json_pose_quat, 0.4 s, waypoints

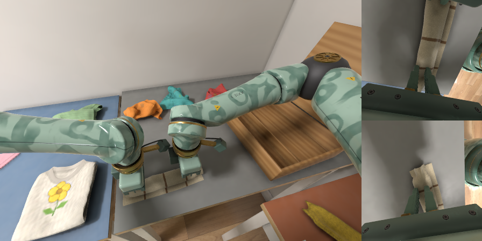R 390 -83 29, 0 1 -100, -100 2 0, 14. L 385 53 29, 0 0 -100, -100 1 0, 14. Base. Head -14 46. Camera 197 -20 455, 68 -17 -72, -25 -97 0
{"right": {"position": [0.390, -0.083, 0.029], "rotation": [0.003, -0.700, 0.714, 0.002], "gripper": 0.014}, "left": {"position": [0.385, 0.053, 0.029], "rotation": [0.001, 0.702, -0.712, -0.003], "gripper": 0.014}, "base": [0.000, 0.000, 0.000], "head": [-0.251, 0.798]}

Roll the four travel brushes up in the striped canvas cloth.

{"right": {"position": [0.389, -0.083, 0.031], "rotation": [0.002, -0.700, 0.714, 0.003]}, "left": {"position": [0.384, 0.053, 0.031]}, "head": [-0.248, 0.799]}
